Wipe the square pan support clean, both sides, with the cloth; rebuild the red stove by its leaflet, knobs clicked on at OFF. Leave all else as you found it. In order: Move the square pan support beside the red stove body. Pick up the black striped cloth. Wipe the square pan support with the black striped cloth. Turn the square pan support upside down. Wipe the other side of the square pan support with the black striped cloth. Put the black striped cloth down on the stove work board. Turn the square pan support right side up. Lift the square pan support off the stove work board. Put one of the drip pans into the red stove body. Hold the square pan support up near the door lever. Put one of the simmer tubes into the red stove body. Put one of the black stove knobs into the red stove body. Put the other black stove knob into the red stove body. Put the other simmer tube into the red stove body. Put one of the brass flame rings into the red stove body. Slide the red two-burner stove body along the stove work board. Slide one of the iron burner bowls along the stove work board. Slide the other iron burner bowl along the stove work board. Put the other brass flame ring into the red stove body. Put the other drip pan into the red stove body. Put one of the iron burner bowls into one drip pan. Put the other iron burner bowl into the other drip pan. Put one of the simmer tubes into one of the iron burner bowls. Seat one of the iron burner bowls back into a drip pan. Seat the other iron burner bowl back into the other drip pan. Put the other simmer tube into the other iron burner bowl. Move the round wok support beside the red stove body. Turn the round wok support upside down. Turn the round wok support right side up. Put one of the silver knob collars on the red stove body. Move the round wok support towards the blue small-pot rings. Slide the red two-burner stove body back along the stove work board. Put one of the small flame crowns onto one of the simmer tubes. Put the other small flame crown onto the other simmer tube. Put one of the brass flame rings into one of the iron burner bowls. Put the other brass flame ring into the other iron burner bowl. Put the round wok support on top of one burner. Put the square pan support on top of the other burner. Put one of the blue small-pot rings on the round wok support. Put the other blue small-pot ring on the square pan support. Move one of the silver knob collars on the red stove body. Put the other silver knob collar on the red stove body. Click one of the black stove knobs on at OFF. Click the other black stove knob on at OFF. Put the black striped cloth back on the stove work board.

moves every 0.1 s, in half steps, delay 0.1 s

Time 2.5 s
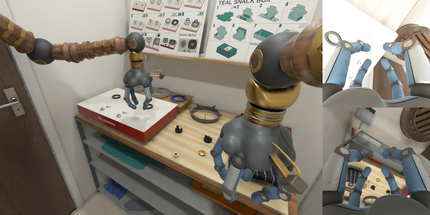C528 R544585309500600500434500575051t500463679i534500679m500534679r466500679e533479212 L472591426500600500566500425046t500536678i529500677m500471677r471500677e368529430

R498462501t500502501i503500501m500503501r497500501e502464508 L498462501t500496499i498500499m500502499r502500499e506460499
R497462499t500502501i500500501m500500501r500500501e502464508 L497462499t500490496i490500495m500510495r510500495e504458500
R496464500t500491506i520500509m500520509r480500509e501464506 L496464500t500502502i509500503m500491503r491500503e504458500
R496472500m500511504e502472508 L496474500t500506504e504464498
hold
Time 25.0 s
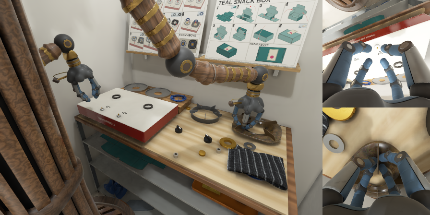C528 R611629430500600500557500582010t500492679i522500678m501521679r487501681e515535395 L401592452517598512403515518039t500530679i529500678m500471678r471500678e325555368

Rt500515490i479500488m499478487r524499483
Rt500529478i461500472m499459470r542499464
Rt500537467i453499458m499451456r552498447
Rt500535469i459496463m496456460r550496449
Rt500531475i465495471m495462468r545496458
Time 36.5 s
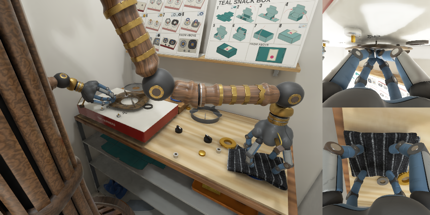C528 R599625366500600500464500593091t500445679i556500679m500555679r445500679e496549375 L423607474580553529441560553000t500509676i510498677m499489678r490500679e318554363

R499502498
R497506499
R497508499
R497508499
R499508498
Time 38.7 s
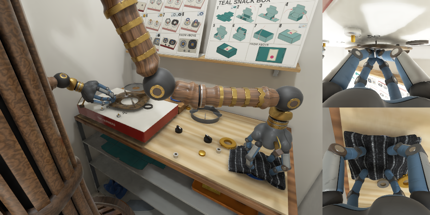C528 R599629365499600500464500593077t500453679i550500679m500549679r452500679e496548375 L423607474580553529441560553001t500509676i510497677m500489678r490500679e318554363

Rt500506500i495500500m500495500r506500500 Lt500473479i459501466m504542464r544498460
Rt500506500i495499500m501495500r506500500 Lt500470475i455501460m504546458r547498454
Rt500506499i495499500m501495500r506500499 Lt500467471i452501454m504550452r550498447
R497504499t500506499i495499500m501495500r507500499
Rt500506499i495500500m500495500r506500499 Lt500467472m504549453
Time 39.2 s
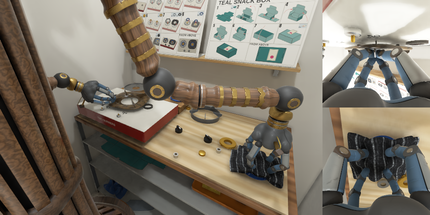C528 R599629365499600500464500593062t500461679i543500679m500543679r460500679e496548375 L423607474580553529441560553000t500509676i510497677m500489678r490500678e318554363

Rt500505500m500495500r505500500 Lr550498448
Rt500504500i496500500m500495500r505500500
Rt500505500i496500500m501495500r505500500
Rt500505500m501495500r506500500
Rt500505500i496500501m501495500r506500500
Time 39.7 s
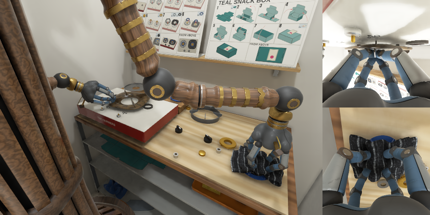C528 R599629365499600500464500593049t500468679i537500678m499537679r466500679e496548375 L423607474580552530441560553000t500509676i510497677m500489678r490500678e318554363

Rt500506499i496499500m501495500r507500499
Rt500507499i495499500m501494500r508500499
R497504499i494500500m501494500r508500499
Rt500501499m501493499r508500499
Ri494500499m500493499r503500498
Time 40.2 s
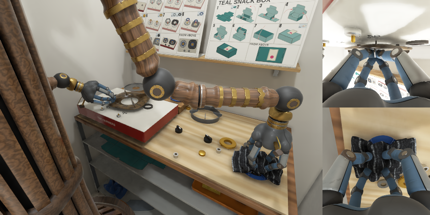C528 R599629365500600500464500593039t500473680i533500679m500531680r471500680e496548375 L423607474580552530441560553000t500509676i510497677m500489678r490500678e318554363

Ri493500499m500492499
Ri493500499m500498499
R496502497i493500499
Rt500505498i492500496m501491496r508500496
Rt500520490i470500483m501468483r530500483
R497504499t500533479i454500466m501451465r547500466
Rt500536473i450500457m501449456r551501457
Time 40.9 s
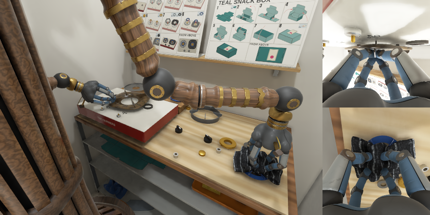C528 R599629365500600500464500593029t500475678i525500678m499524678r475499678e496549375 L423607474580553529441560553000t500509676i510497677m500489678r490500678e318554363

Rt500534475i452500459m501451458r549501459 Lt500469473i453501455m504548455r549498449
Rr547501460 Lt500473479i458501464m504542464r544497459
R497502499m501453459 Lt500475481i461501468m504539468r541497463
Lt500472478i457501462m504543462r545498457
R497504499 Lt500469474i453501456m504548454r549498451
Lt500468472i452501453m504550452r550498447
Lm504549454r550498448
Lt500471476i455501459m504545459r547498454
Lt500474480i459501466m504541466r543497461
Lt500476481i461501468m505539468r541497463
Lt500472478i457501462m504543462r545497457
Lt500469474i453501456m504548454r548498451
Lt500468473i452501453m504549453r550498448
hold
Lt500469474i453501455m504548455r549498450
Li453501456m504547456r548498451
Lt500468473i452501453m504549454r550498448
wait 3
R497492499
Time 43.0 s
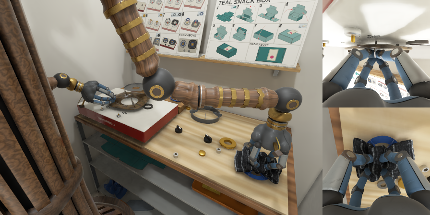C528 R599630365500600500464500593022t500479676i521499676m499520676r479499676e496549375 L423607474580552529441560553000t500509676i510497677m500489678r490500678e318554363

R497484499
R497470499
R497452499
R497436499
R496428500 Lt501470475i454501457m504547457r548497452
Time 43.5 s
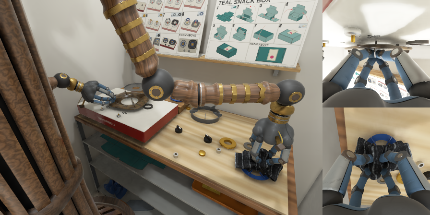C528 R599622366500600500464500593022t500479676i521499676m499520676r479499676e495549375 L423607474580553530441560553000t500509676i510497677m500489678r490500678e318554363

R488430506 Lt501474480i459500466m505541466r543497461
R475440517500500500500 Lt501476482i461500468m505539469r541497464
R457454531501498497500 Lt501477483i463500470m505537471r539497466
R441464543 Lt501474480i459500465m504543464r543497460
R425472556504498498500 Lt501471476i455501459m504547457r547497454
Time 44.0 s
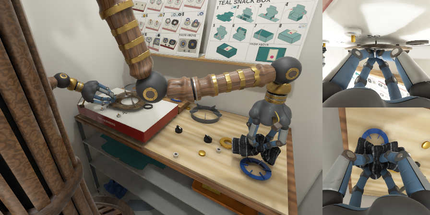C528 R593606371502600500464501593022t500479676i521499676m499520676r479499676e490551375 L423607474580553529441560553001t500509676i510497677m500489678r490500678e318554363

R417478562505498497500i454501461 Lt501468473i451501453m504550451r550498448
R414484564504498495500 Lt501468473m504549454
R412484565504498495500 Lt501468473
R413484567505498497500 Lt501468473i452501454
R415482566505498497500
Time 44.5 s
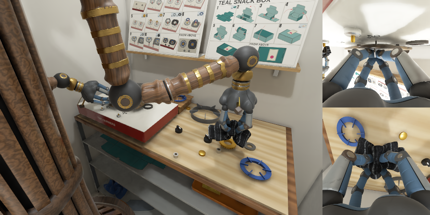C528 R571600388507600503462500593022t500479676i521500676m499520676r479499676e469556370 L423607474580552530441560553000t500509676i510497677m500489678r490500678e318554363

R415482566505498497500
R413484567505498497500
R413484567505498497500i454500461
R415482566504498495500
R414482564504498495500
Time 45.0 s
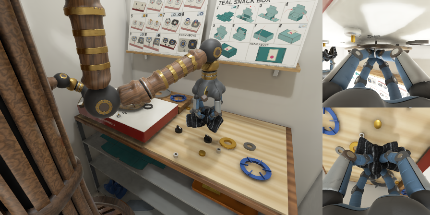C528 R548596407510599506461498592022t500479676i521500676m498520676r478499676e452556361 L423607474580552530441560553000t500509676i510497677m500489678r491500678e318554363

R414484564505498497500
R414486564506498499500
R414486564
R414490564504498500500t500532477
R414496564505498502500e480496492
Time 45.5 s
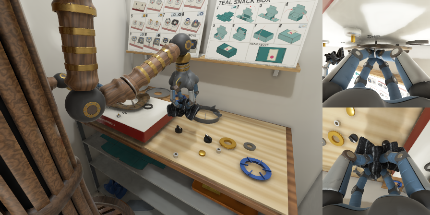C528 R525592425513599509459497591022t500479676i521500676m498520676r478499677e443555353 L423607474580552530441560553000t500509676i510497677m500489678r491500678e318554363

R414498564505498504500
R416498563505500504500
R416500563505498506500
R416500563505498506500
R416500563505500506500
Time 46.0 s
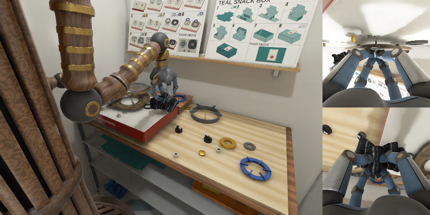C528 R502592443509599512459493591022t500479676i521500676m498520676r478499676e441555352 L423607474580552529441560553000t500509676i510497677m500489678r491500678e318554363

R415500562505500506500
R413500558505498506500
R410500553504498507500
R406500539504500507500
R403500525504500507500
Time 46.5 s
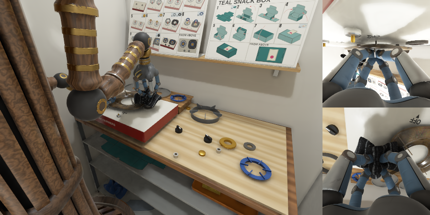C528 R478592460505599515459488590021t500479675i521500676m498520677r478499676e443555355 L423607474580552530441560553000t500509676i510497677m500489678r491500678e318554363

R399500509502498508500e487498491
R397502501500498509500e484498490
R400504497498500510500
R409508497496500509500
R429516498489498510500
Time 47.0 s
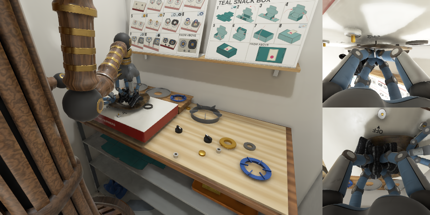C528 R450593462498599514460487591021t500479675i521500676m498520677r479499676e441555354 L423607474580552530441560553000t500509676i510497677m500489678r491500678e318554363

R451526500483498511500 Li451503452m500550450r549500450
R473530500481498512500 Lt500470475i453503455m500548453r547500453
R491530500480498510500 Lr548500453
R500522500484498508500 Lt500468473i452503452m501550450r549500449
R502512499489500505500
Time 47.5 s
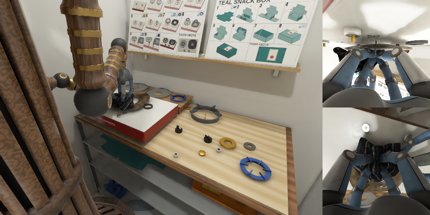C528 R440600462491600498459498591021t500479676i521500676m499520676r479499676e445556361 L423607474580552529441560553000t500509676i510498677m499489678r490500678e318554363

R503506496496500505500
R501502497m501453460
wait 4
R502500499
hold
R502500499
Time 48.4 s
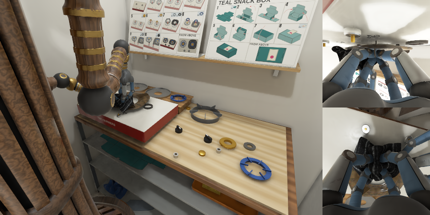C528 R441602462489599495459500591021t500479676i521500676m499520676r479499676e447556364 L423607474580552530441560553000t500509676i510498677m499489678r490500678e318554363

R501500497
R501500497498500501500
hold
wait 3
R499500498
R496504500
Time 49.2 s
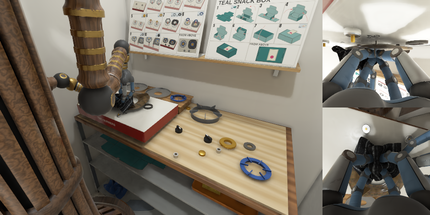C528 R441602462489599495459500591021t500479676i521500676m499520676r479499676e447556364 L423607474580552530441560553000t500509676i510498677m499489678r490500678e318554363

R493506504
R494506510
R497506513
R510506511
R518504504
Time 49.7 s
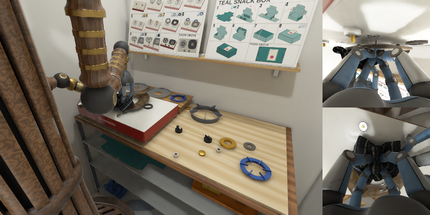C528 R440604464489599495459500591021t500479676i521500676m499520676r479499676e448557366 L423607474580552530441560553000t500509676i510498677m499489678r490500678e318554363

R522500491
R518498477
R505500466
R490500467
R478500480
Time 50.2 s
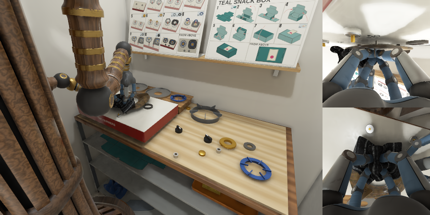C528 R443604460489599495459500591021t500479676i521500676m499520676r479499676e446556363 L423607474580552530441560553000t500509676i510498677m499489678r490500678e318554363

R474502498
R480502517
R491504527
R508506525
R523504518
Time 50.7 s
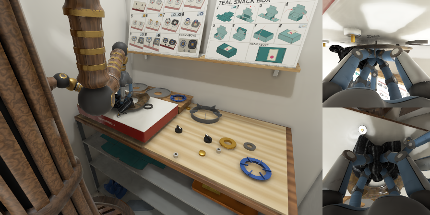C528 R439604463489599495459500591021t500479676i521500676m499520676r479499676e447556364 L423607474580552530441560553000t500509676i510498677m499489678r490500678e318554363

R529500503
R530498489500500500500
R529494478502500495500
R528490476503500492500
R529488478503500492500
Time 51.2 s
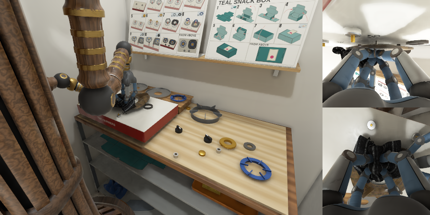C528 R445603462492600496459500591021t500479676i521500676m499520676r479499676e447556364 L423607474580552530441560553000t500509676i510497677m499489678r490500678e318554363

R535490484502500495500
R539496489502500495500
R541502497
R537504506
R530506514
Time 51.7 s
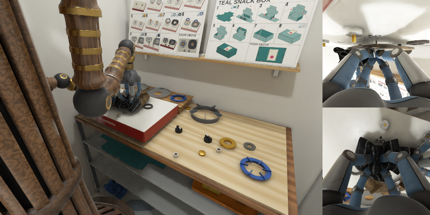C528 R453601459495600498458500591021t500479676i521500676m499520676r479499676e445556360 L424607474580552530441561553000t500509676i510497677m499489678r490501678e318554363

R519508520
R511508517
R506508504
R505506493499500498500
R503506489
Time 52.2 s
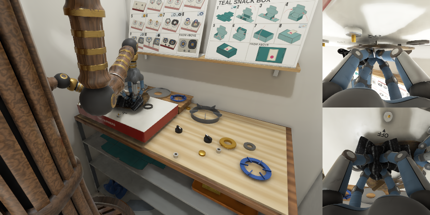C528 R456600462496600498459500591021t500479676i521500676m499520676r479499676e448556364 L424607474580552530441561553000t500509676i510497677m499489678r490501678e318554363

R501504493
R498504501
R498504505
R503504505
R512504505
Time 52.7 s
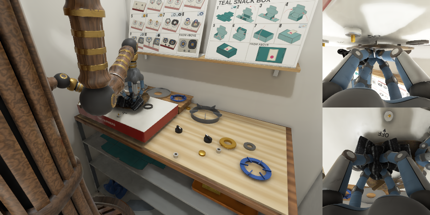C528 R457600463496600498459500591021t500479676i521500676m499520676r479499676e448557364 L423607474580552530441560553000t500509676i510497677m499489678r490501678e318554363

R523504506
R532508510
R535512520
R532514528
R524518533
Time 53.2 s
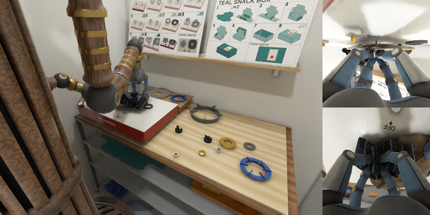C528 R463601467496600498459501591021t500479676i521500676m499520676r479499676e451557368 L423607474580552530440560553000t500509676i510497677m499490678r490501678e318554363

R513518534
R503512532
R500506531
R503502528
R514502522
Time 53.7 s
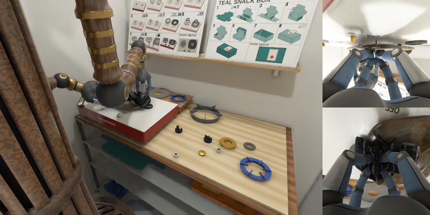C528 R466604476496600497459501591021t500479676i521500676m499520676r479499676e456556376 L423607474580552530440560553000t500509676i510497677m499490678r490501678e318554362

R525500510
R530500493
R525502478
R510502470
R491502473
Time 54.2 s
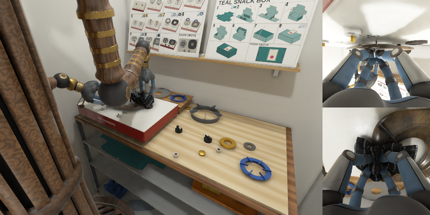C528 R472604476496600498459500591021t500479676i521500676m499520676r479499676e458556378 L423607474580552530440560553000t500509676i510497677m499490678r490501678e317554362

R477504482
R470506498
R472506512
R485504523
R502502526
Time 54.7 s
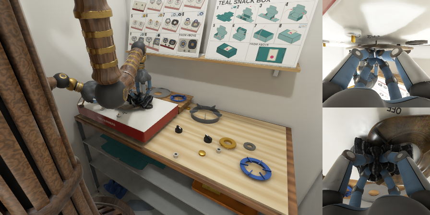C528 R466605475497600498459501591021t500479676i521500676m499520676r479498676e456556375 L423607474580552530441560553000t500509676i510497677m499490678r490501678e318554363

R515500521
R520500512
R518502504
R515502499
hold
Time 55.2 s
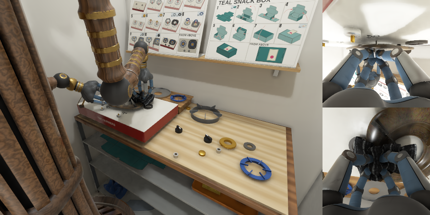C528 R469605479496600498459501591021t500479676i521500676m499520676r479499676e459556380 L423607474580552530440560553000t500509676i510497677m499490678r490501678e318554363

hold
hold
hold
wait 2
R502500499
R504500503
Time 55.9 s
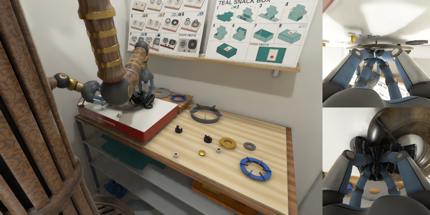C528 R470605479496600498459501591021t500479676i521500676m499520676r479499676e459556380 L423607474580552530441560553000t500509676i510497677m499490678r490501678e318554363

R505498511
R508494520
R508492529502500499500
R508496538
R506500542
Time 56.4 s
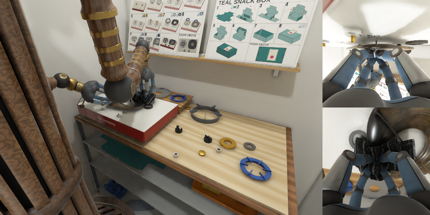C528 R471604484497600498459500591021t500479676i521500676m499520676r479499676e462555384 L423607474580552530440560553000t500509676i510497677m499490678r490501678e318554363

R503502541
R495502534
R487502522
R481504512 Li452503452m501549451r550498449
R483502502
